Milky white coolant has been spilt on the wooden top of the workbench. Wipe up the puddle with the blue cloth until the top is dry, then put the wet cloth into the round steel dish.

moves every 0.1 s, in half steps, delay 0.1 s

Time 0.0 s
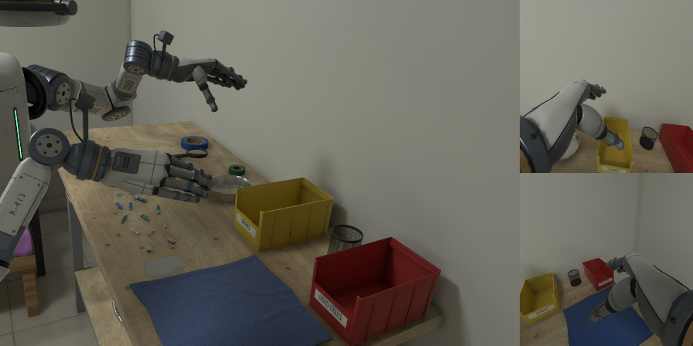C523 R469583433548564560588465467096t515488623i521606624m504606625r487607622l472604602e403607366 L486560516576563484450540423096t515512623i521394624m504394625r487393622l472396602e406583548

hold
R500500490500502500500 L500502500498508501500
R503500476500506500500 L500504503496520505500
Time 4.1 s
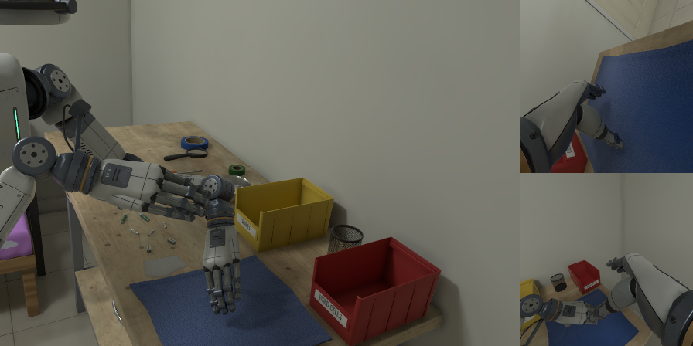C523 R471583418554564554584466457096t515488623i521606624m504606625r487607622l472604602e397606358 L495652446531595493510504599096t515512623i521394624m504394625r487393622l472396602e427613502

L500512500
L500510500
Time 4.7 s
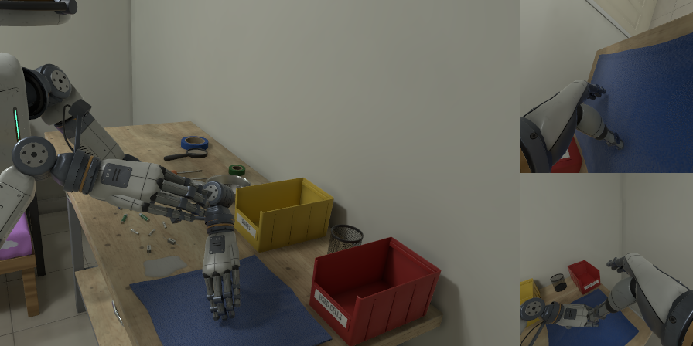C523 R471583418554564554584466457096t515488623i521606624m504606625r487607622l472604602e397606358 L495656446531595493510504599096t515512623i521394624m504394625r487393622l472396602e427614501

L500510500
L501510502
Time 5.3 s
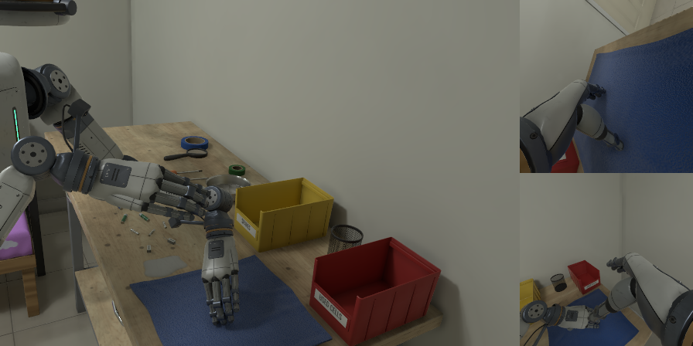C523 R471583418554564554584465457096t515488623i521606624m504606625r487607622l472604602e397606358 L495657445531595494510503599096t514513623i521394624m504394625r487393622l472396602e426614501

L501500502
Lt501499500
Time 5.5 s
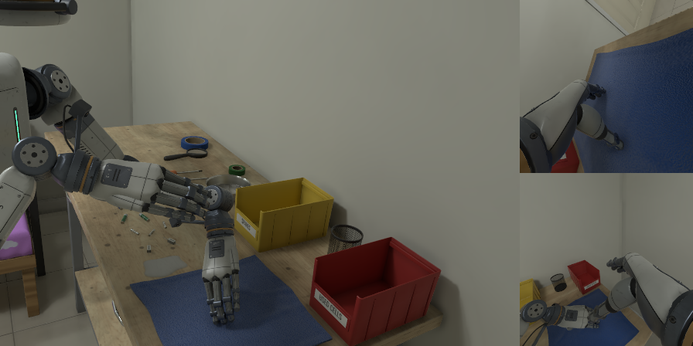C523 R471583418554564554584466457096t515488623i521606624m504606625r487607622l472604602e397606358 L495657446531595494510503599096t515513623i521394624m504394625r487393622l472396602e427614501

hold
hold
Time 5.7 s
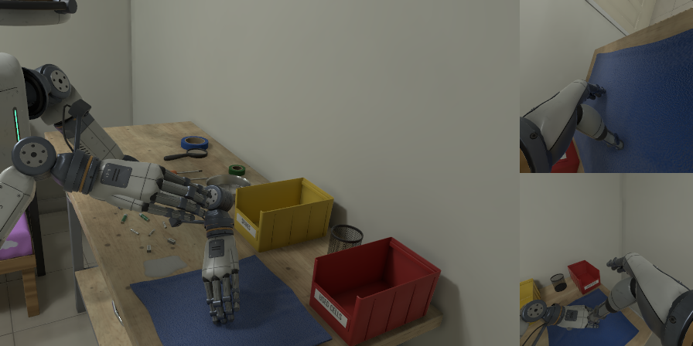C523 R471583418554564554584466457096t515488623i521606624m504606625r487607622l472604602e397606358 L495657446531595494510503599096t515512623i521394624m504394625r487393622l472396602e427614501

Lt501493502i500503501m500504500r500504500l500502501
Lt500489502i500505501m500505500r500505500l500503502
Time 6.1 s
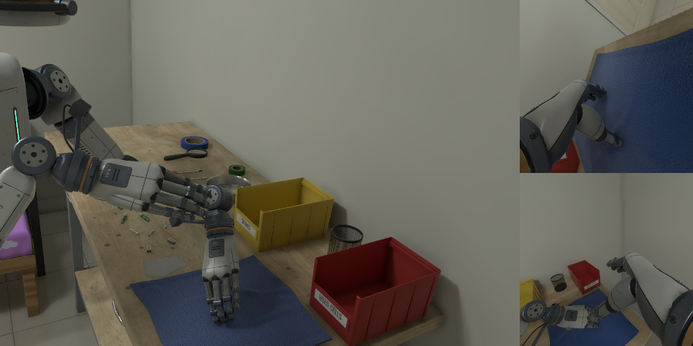C523 R471583418554564554584465457096t515488623i521606624m504606625r487607622l472604602e397606358 L495657446531595494510503599090t514505624i521399625m504398625r488398622l472398604e427614501

Lt501495500i500505500m500505500r500505500l500503502
Lt501495500i500505500m500505500r500505500l500504502
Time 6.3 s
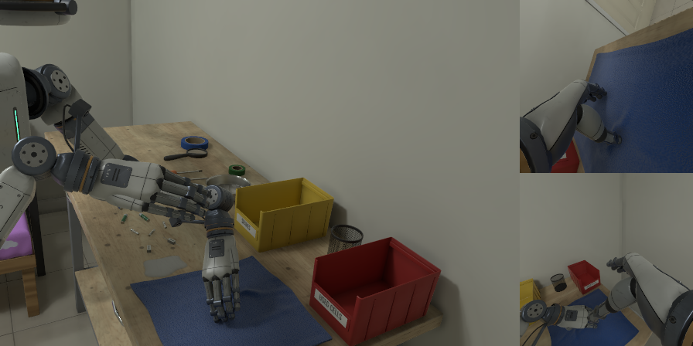C523 R471583418554564554584465457096t515488623i521606624m504606625r487607622l472604602e397606358 L495657446531595494510503599087t514504624i521402625m504401625r488401622l472399604e427614501

Lt501494500i500505500m500505500r500505500
L500506500t501493500i500505500m500505500r500505500
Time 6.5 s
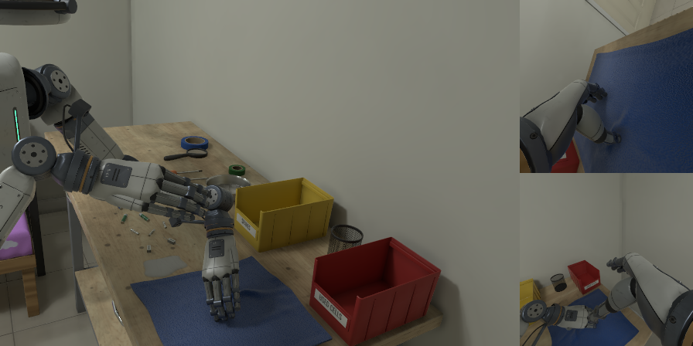C523 R471583418554564554584465457096t515488623i521606624m504606625r487607622l472604602e397606358 L495657446531595494510503599080t514501624i521405625m504405625r488404622l472402606e427614501

Lt501493500i500505500m500505500r500505500l501502501
L499504498t501493500i500506500m500505500r500505500
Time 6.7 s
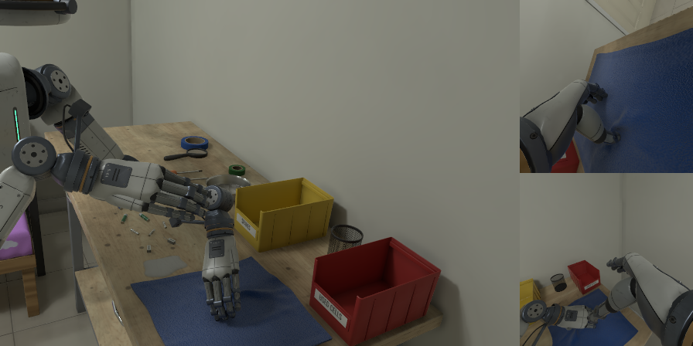C523 R471583418554564554584465457096t515488623i521606624m504606625r487607622l472604602e397606358 L495657446531595494510503599076t513499624i521407625m504407625r488407622l472402606e427614501

Lt502493501i500506500m500505500r500505500l500502501
Lt502493501i500506500m500505500r500505500l500504502
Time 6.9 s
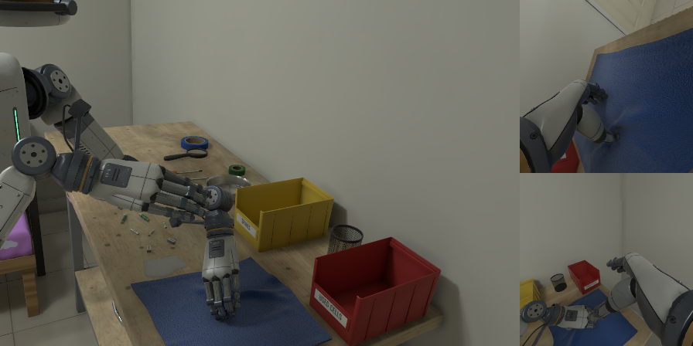C523 R471583418554564554584465457096t515488623i521606624m504606625r487607622l472604602e397606358 L495657446531595494510503599069t513496624i521411625m504411625r488411622l472404607e427614501

L500506500t502493501i500506500m500505500r500505500
L500506500t502495500i500506500m500505500r500505500l500504502
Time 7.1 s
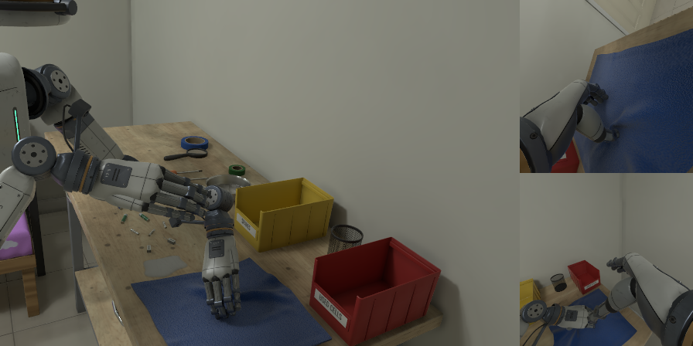C523 R471583418554564554584465457096t515488623i521606624m504606625r487607622l472604602e397606358 L495657446531595494510503599064t513493624i521414625m504414625r488414622l472407608e427614501

Li500506500m500505500r500505500l500503501
Lt502496500i500505500m500505500r500505500l500504501
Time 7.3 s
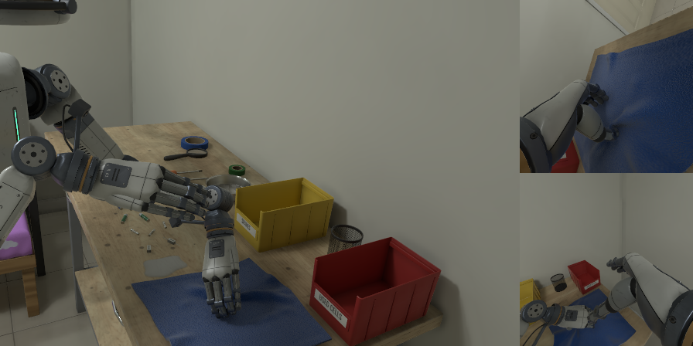C523 R471583418554564554584465457096t515488623i521606624m504606625r487607622l472604602e397606358 L495657446531595494510503599060t513492624i521416625m504417625r488416622l472409608e427614501

Lt502495500i500505500m500505500r500505500l500504500
Lt502495500i501505500m500505500r500505500l500502500
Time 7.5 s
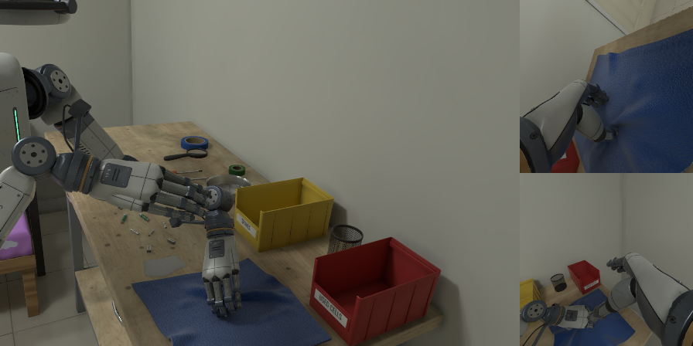C523 R471583418554564554584465457096t515488623i521606624m504606625r487607622l472604602e397606358 L495657446531595493510503599056t513491624i520419625m504421625r488420622l473415610e427614501

Lt502495500i501505500m500505500r500505500l499499499
Lt502494500i500505500m500505500r500505500
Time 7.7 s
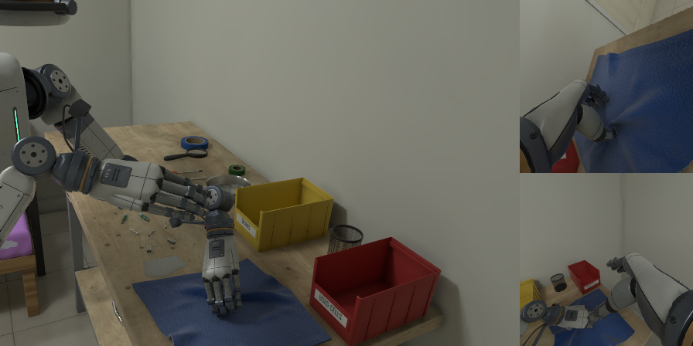C523 R471583418554564554584465457096t515488623i521606624m504606625r487607622l472604602e397606358 L495657446531595493510504599053t513490624i521421625m504423625r488423622l473417611e427614501

Li500505500m500505500r500505500l499497498
Lt501495500i500505500m500505500r500505500l499497498
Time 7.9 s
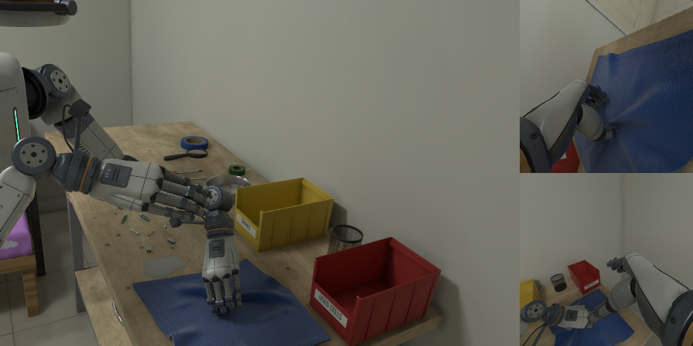C523 R471583418554564554584465457096t515488623i521606624m504606625r487607622l472604602e397606358 L495657445531595493510504599048t514488624i521423625m504426625r488426622l473417611e427614501

Lt501495500i500505500m500505500r500505500l499492498
Lt501495500i500505500m500505500r500505500
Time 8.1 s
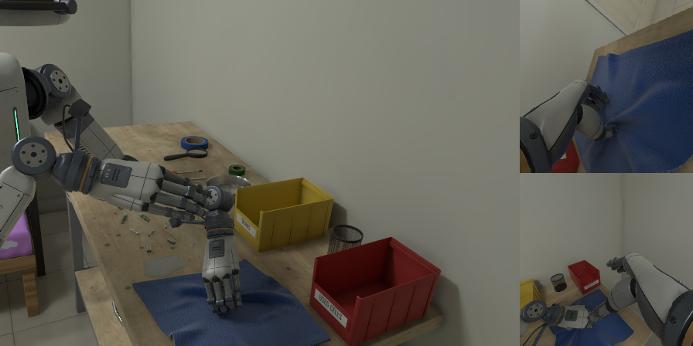C523 R471583418554564554584465457096t515488623i521606624m504606625r487607622l472604602e397606358 L495657445531595493510504599042t514485624i521425625m504430625r488430622l473416611e427614501

Lt501495500i500505500m500505500r500505500
Lt501495500i500505500m500505500r500505500
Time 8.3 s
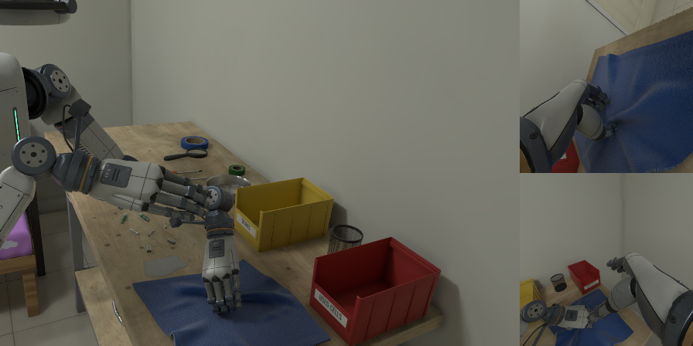C523 R471583418554564554584465457096t515488623i521606624m504606625r487607622l472604602e397606358 L495657445531595493510504599039t514484624i521426625m504432625r488432622l472411609e427614501

Lt501495500i500505500m500505500r500505500
Li500505500m500505500r500505500
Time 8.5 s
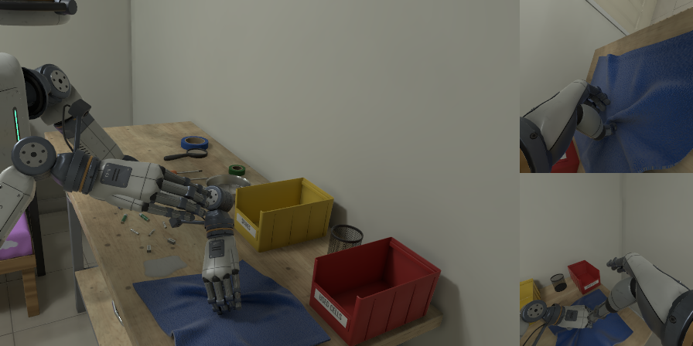C523 R471583418554564554584465457096t515488623i521606624m504606625r487607622l472604602e397606358 L495657445531595493510504599034t514481624i520428626m504436625r488435622l472410609e427614501

Lt501496500i501506500m500505500r500505500
Lt501496501i501506500m500505500r500505500
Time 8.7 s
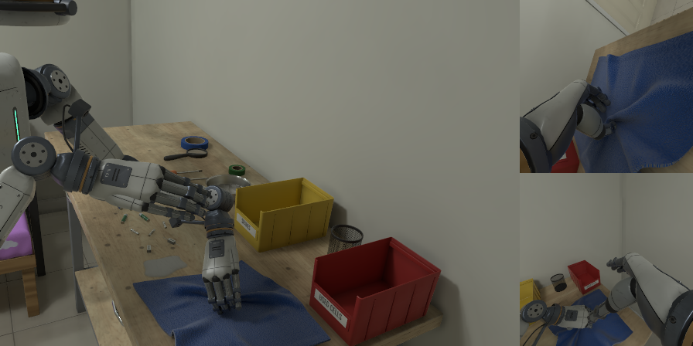C523 R471583418554564554584465457096t515488623i521606624m504606625r487607622l472604602e397606358 L495657445531595493510504599029t514479624i521430626m504440625r488439622l472410609e427614501

L500506503t501501501i500507500m500505500r500505500
Lt501502500i500508499m500505500r500505500
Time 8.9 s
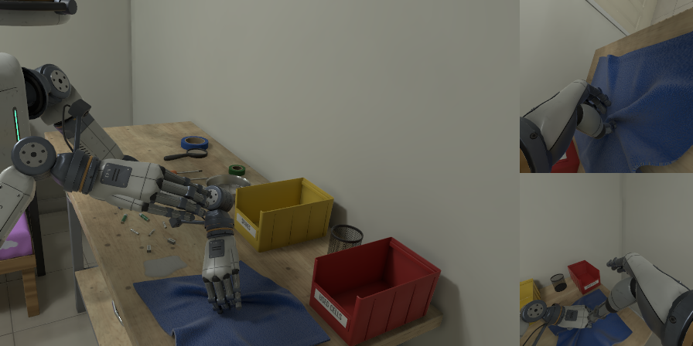C523 R471583418554564554584465457096t515488623i521606624m504606625r487607622l472604602e397606358 L495657445531595493510504599025t514478625i521433626m504443625r488442622l472410609e427614501

L500506503i500508499m500505500r500505500
Li500508500m500505500r500505500
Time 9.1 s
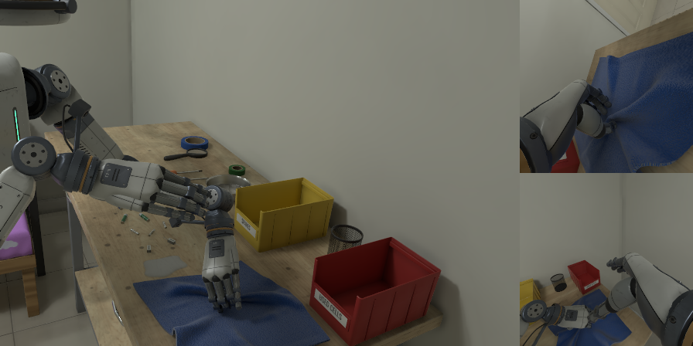C523 R471583418554564554584465457096t515488623i521606624m504606625r487607622l472604602e397606358 L495657445531595493510504599023t514479625i521436626m504445626r488445622l472410609e427614501

Li500506500m500505500r500505500
Li500507499m500505500r500505500
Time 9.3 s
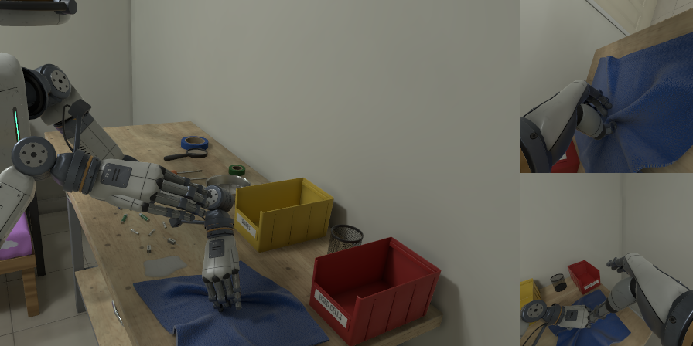C523 R471583418554564554584465457096t515488623i521606624m504606625r487607622l472604602e397606358 L495657445531595493510504599021t514480624i521439626m504448626r488448622l472410609e427614501

Li500509499m500505500r500504500
hold
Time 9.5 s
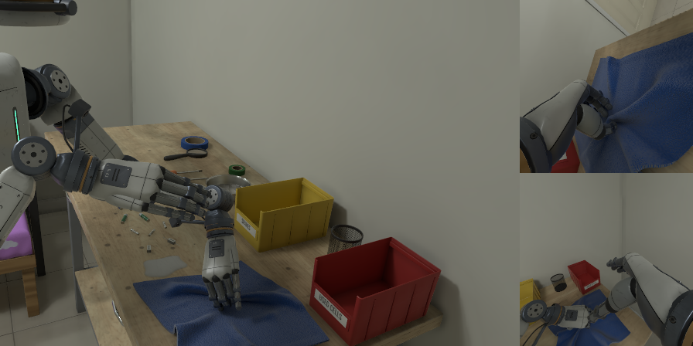C523 R471583418554564554584465457096t515488623i521606624m504606625r487607622l472604602e397606358 L495657445531595493510504599018t515480624i521442626m504452626r488452622l472410609e427614501

Lt501495500i500505499m500501499
Lt502478496i500511495m500505497l501501500
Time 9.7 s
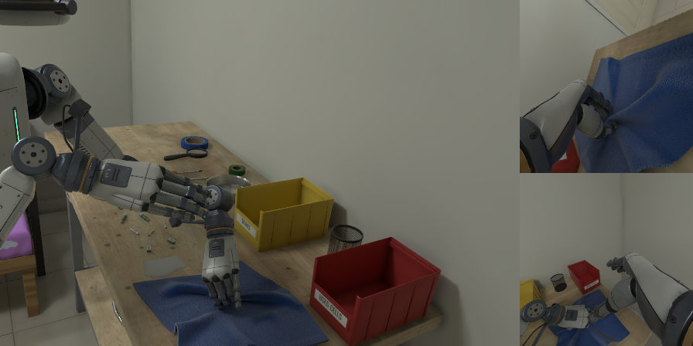C523 R471583418554564554584465457096t515488623i521606624m504606625r487607622l472604602e397606358 L495657445531595493510504599016t515481624i521445626m504454626r488452622l472410609e427614501

Lt503464489i499518492m501508495
Lt504461484i498521490m501510495l500502501
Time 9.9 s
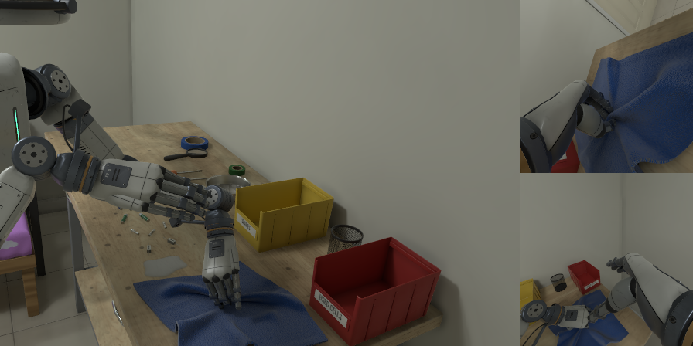C523 R471583418554564554584465457096t515488623i521606624m504606625r487607622l472604602e397606358 L495657445531595493510504599004t515472624i521448625m504455624r488453622l473411609e427614501

Ll500503501
Li498518491
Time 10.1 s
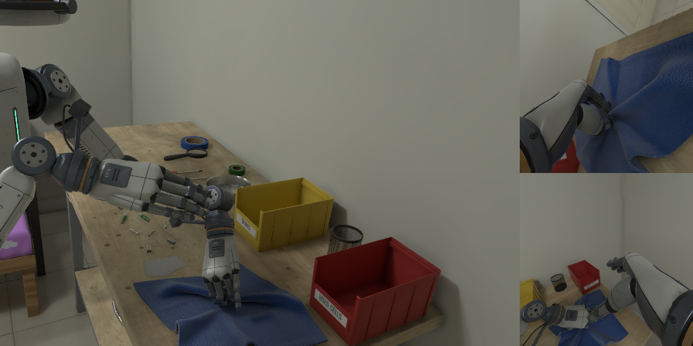C523 R471583418554564554584465457096t515488623i521606624m504606625r487607622l472604602e397606358 L495657445531595493510504599001t515469623i522451624m505454625r488453622l472412610e427614501

Lt504466484i497519491l500501500
Li498520491
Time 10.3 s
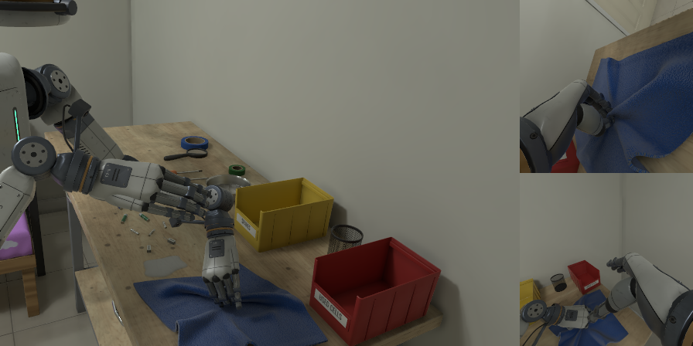C523 R471583418554564554584465457096t515488623i521606624m504606625r487607622l472604602e397606358 L495657445531595493510504599001t515468623i521451624m504455625r488453622l473413610e427614501

Lt505465484i498520490
Lt505464483i498520490l500501500
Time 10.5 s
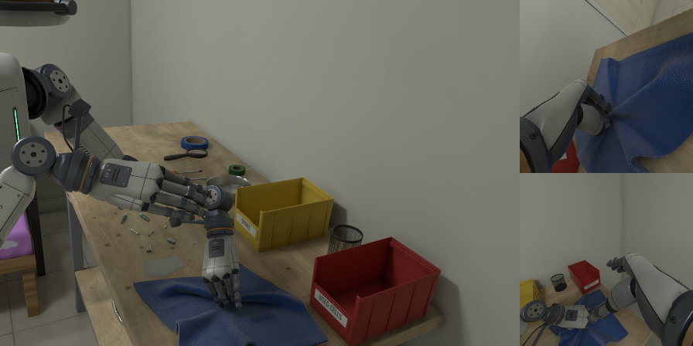C523 R471583418554564554584465457096t515488623i521606624m504606625r487607622l472604602e397606358 L495657445531595493510504599000t515469623i521452625m504455625r488453622l472413610e427614501

Li498520489m501509494
hold
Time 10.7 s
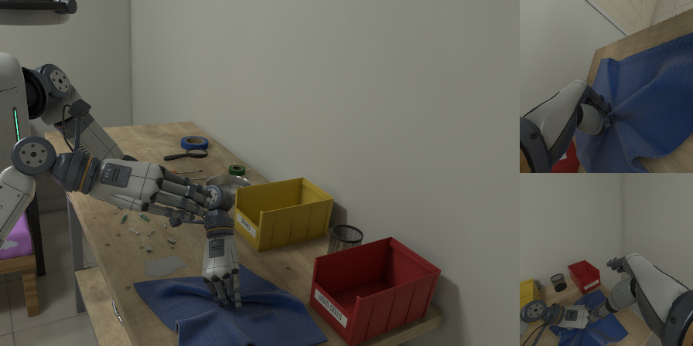C523 R471583418554564554584465457096t515488623i521606624m504606625r487607622l472604602e397606358 L495657445531595493510504599000t515469623i521452625m504455625r488453622l472414610e427614501

hold
L497484500
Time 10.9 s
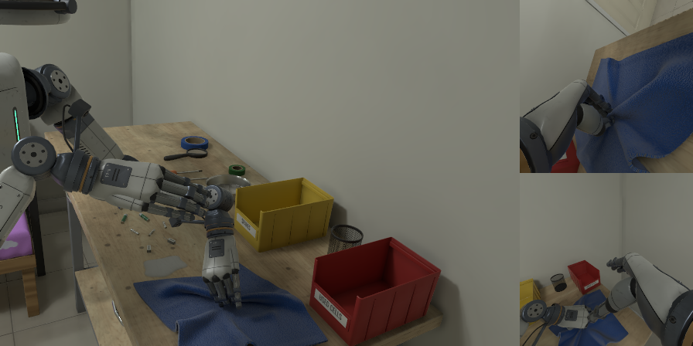C523 R471583418554564554584465457096t515488623i521606624m504606625r487607622l472604602e397606358 L495657445531595493510504599000t515469623i521452625m504454625r488453622l472414610e427614501

L493464497
L491442491500502500500
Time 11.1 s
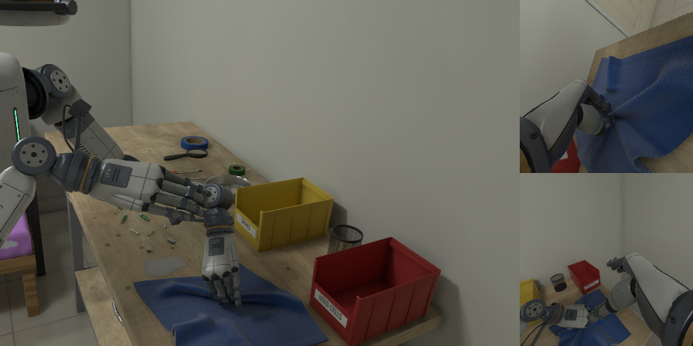C523 R471583418554564554584466457096t515488623i521606624m504606625r487607622l472604602e397606358 L494653445531595493510504599000t515469623i521452625m504454625r488453622l472414610e427614502

L486426488
L482408485501502502500
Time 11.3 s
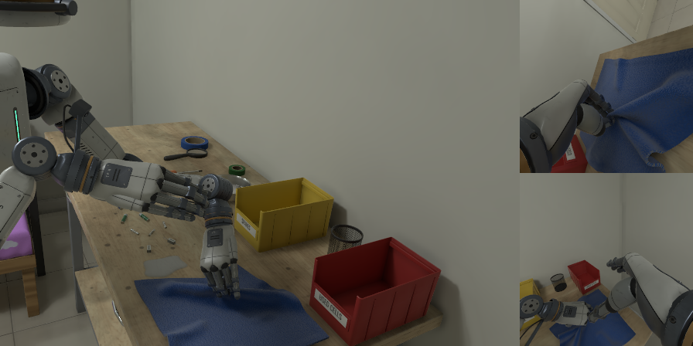C523 R471583418554564554584466457096t515488623i521606624m504606625r487607622l472604602e397606358 L493648444531595493511504599000t515469623i521452625m504454625r488453622l472414610e427613502

L482400485
L482396485
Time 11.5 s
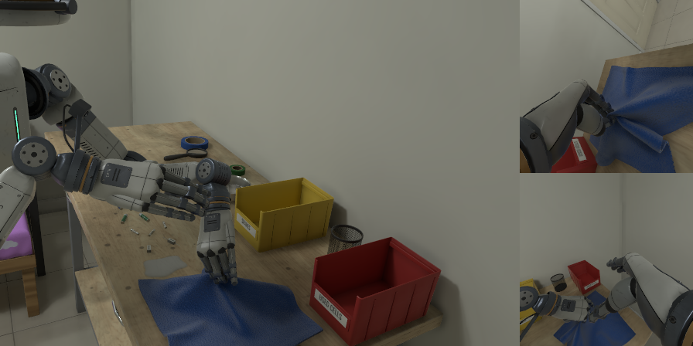C523 R471583418554564554584466457096t515488623i521606624m504606625r487607622l472604602e397606358 L491637443531595493511503599000t515468623i521452625m504454625r488453622l472414610e429612503

L479400488501502502500
L465426502
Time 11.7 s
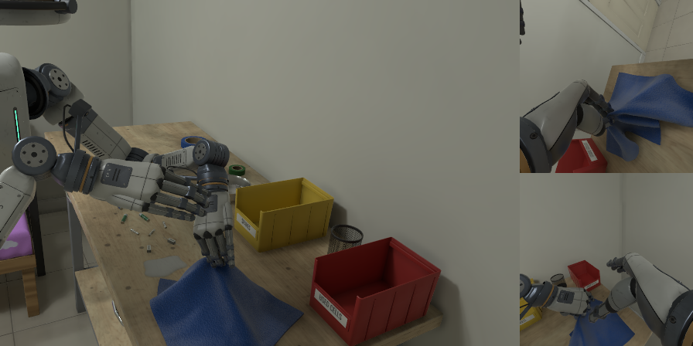C523 R471583418554564554584466457096t515488623i521606624m504606625r487607622l472604602e397606358 L489626441531595493512503599000t515468623i521452625m504454625r488453622l472414610e432609503

L451458517
L447506532e463520531
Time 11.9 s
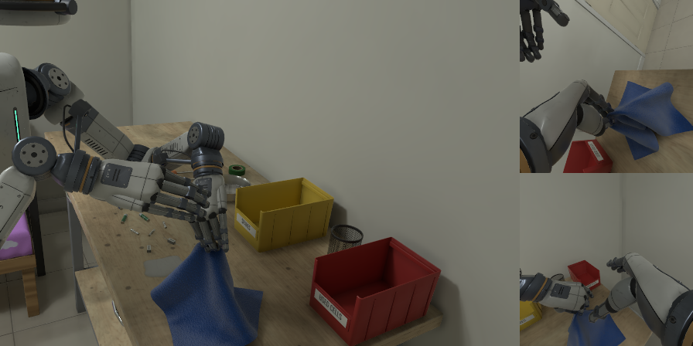C523 R471583418554564554584466457096t515488623i521606624m504606625r487607622l472604602e397606358 L483619442530595494512503599000t515468623i521452625m504454625r488453622l472414610e433608505

L450544540500500503500
L452562543
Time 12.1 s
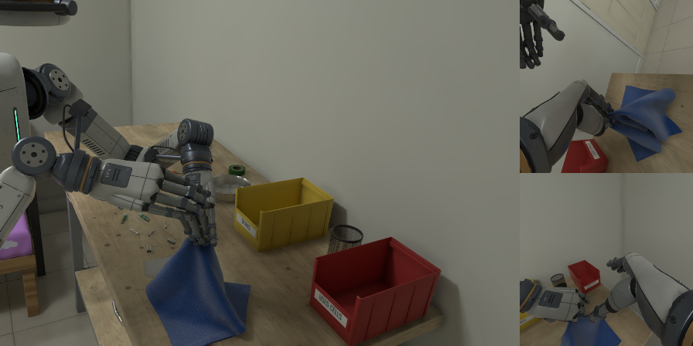C523 R471583418554564554584466457096t515488623i521606624m504606625r487607622l472604602e397606358 L479621445530595493512503599000t515468623i521452625m504454625r488453622l472414610e430609507

L455562544
L453562545
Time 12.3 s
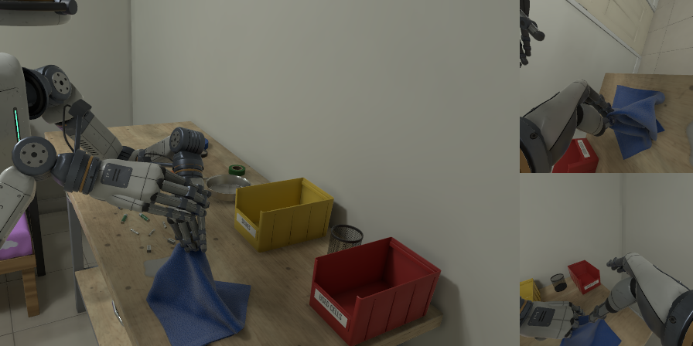C523 R471583418554564554584466457096t515488623i521606624m504606625r487607622l472604602e397606358 L474628450529595493512503599000t515468623i521452625m504454625r488453622l472414610e423613512

L452562543
L454562542501500502500
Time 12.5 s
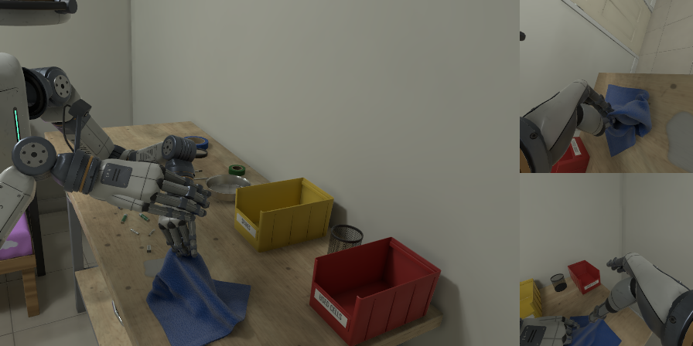C523 R471583418554564554584466457096t515488623i521606624m504606625r487607622l472604602e397606358 L469635455529595493512503599000t515468623i521452625m504454625r488453622l472414610e415614517

L452562543e424502531
L454560542e428500526
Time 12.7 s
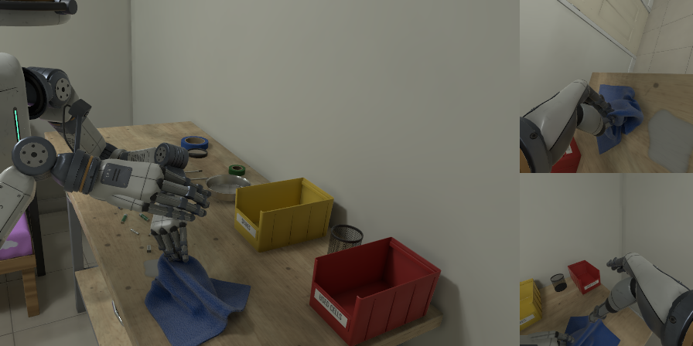C523 R471583418554564554584466457096t515488623i521606624m504606625r487607622l472604602e397606358 L462643461529596493512503599000t515468623i521452625m504454625r488453622l472414610e402615523

L460554538e437496522
L469542529
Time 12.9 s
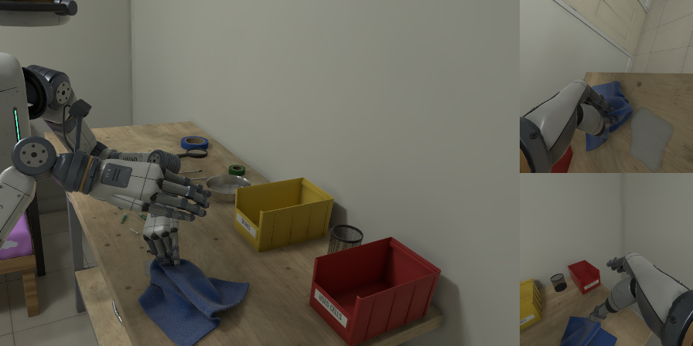C523 R471583418554564554584466457096t515488623i521606624m504606625r487607622l472604602e397606358 L458649465529596493513503599000t515468623i521452625m504454625r488453622l472414610e395614526

L479528519
L490516510
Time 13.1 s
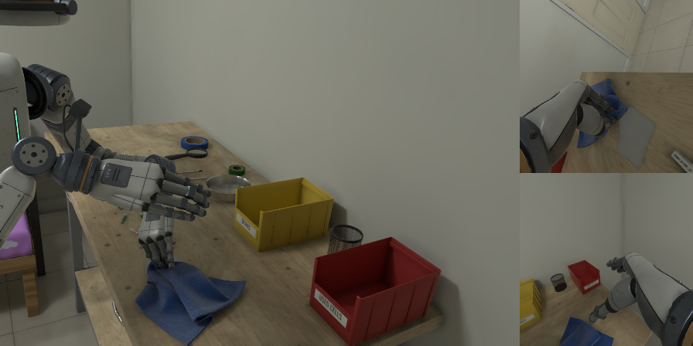C523 R471583418554564554584466457096t515488623i521606624m504606625r487607622l472604602e397606358 L455652467529595493513503599000t515468623i521452625m504454625r488453622l472414610e392614527

hold
hold
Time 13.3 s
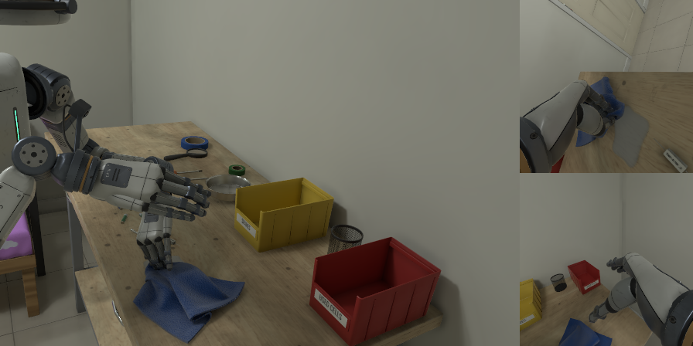C523 R471583418554564554584465457096t515488623i521606624m504606625r487607622l472604602e397606358 L455653468529595493513503599000t515468623i521452625m504454625r488453622l472414610e391614527

hold
hold
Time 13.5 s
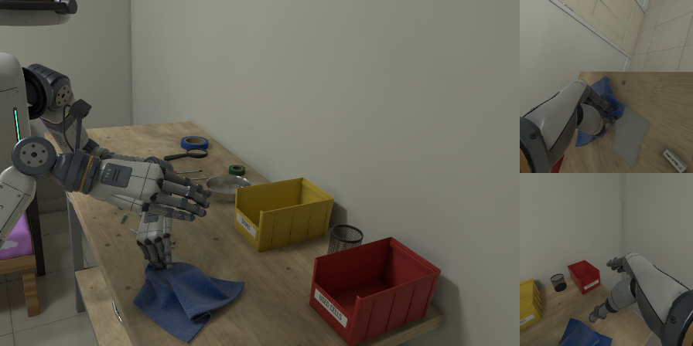C523 R471583418554564554584466457096t515488623i521606624m504606625r487607622l472604602e397606358 L455653467529596494513503599000t515468623i521452625m504454625r488453622l472414610e391614527

L498502504
L489502512
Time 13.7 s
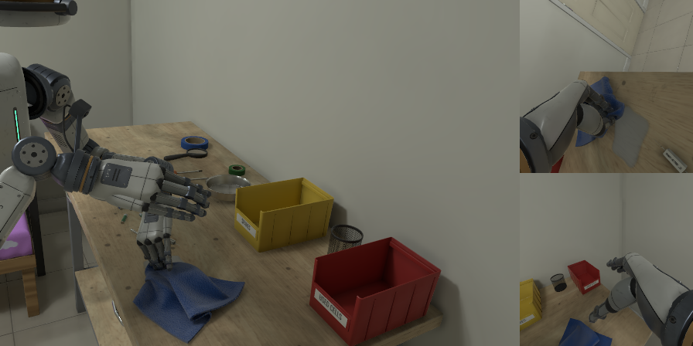C523 R471583418554564554584466457096t515488623i521606624m504606625r487607622l472604602e397606358 L455653468529596494513503599000t515468623i521452625m504454625r488453622l472414610e391614527

L478504525
L471504542
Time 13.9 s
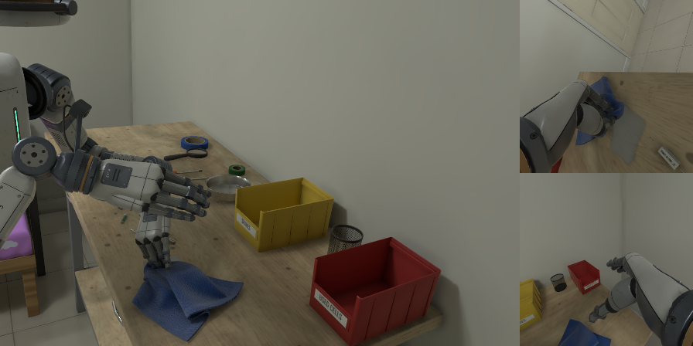C523 R471583418554564554584466457096t515488623i521606624m504606625r487607622l472604602e397606358 L453653469529596494513503599000t515468623i521452625m504454625r488453622l472414610e390613528

L464504557
L460502562
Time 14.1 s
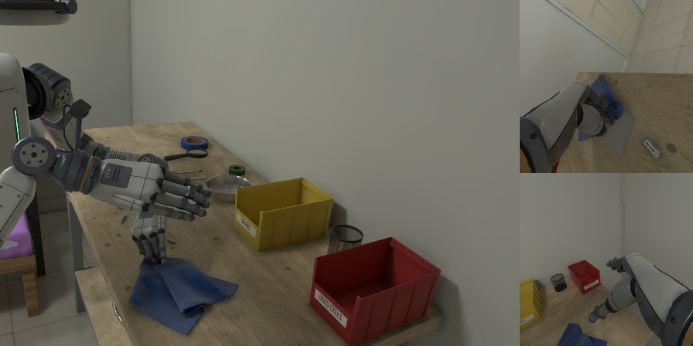C523 R471583418554564554584466457096t515488623i521606624m504606625r487607622l472604602e397606358 L450653474529596493513503599000t515468623i521452625m504454625r488453622l472414610e386611531

L464504560
L473504546
